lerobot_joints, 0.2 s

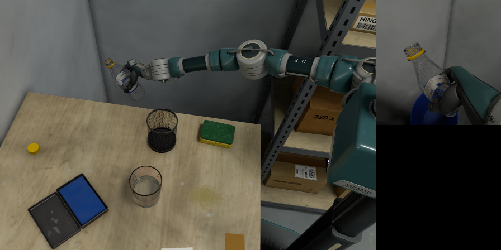R joints 72 14 -103 26 -130 31 -68, 832 -195 1000, 45 33 -83, 59 -81 0, 62, tips 16 10 125, 21 85 125, 4 89 125, -13 88 121, -27 82 109. Torso joints 888. Camera 349 609 2059, 14 -55 -82, -94 -35 7
{"j1.pos": 71.9, "j2.pos": 13.7, "j3.pos": -102.7, "j4.pos": 26.3, "j5.pos": -129.6, "j6.pos": 31.3, "j7.pos": -68.4, "grip.pos": 65, "thumb_x.pos": 16.0, "thumb_y.pos": 9.8, "thumb_z.pos": 124.5, "index_x.pos": 21.0, "index_y.pos": 85.2, "index_z.pos": 125.4, "middle_x.pos": 3.8, "middle_y.pos": 88.5, "middle_z.pos": 125.5, "ring_x.pos": -12.8, "ring_y.pos": 88.1, "ring_z.pos": 121.5, "little_x.pos": -27.2, "little_y.pos": 82.1, "little_z.pos": 109.2, "t1.pos": 888.1}

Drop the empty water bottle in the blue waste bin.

{"j1.pos": 71.9, "j2.pos": 13.7, "j3.pos": -102.7, "j4.pos": 26.3, "j5.pos": -129.5, "j6.pos": 31.3, "j7.pos": -68.4, "grip.pos": 69, "thumb_x.pos": 16.0, "thumb_y.pos": 6.8, "thumb_z.pos": 124.5, "index_x.pos": 21.0, "index_y.pos": 88.7, "index_z.pos": 125.5, "middle_x.pos": 3.8, "middle_y.pos": 92.0, "middle_z.pos": 125.5, "ring_x.pos": -12.8, "ring_y.pos": 92.1, "ring_z.pos": 121.5, "little_x.pos": -27.2, "little_y.pos": 86.1, "little_z.pos": 109.2, "t1.pos": 888.1}
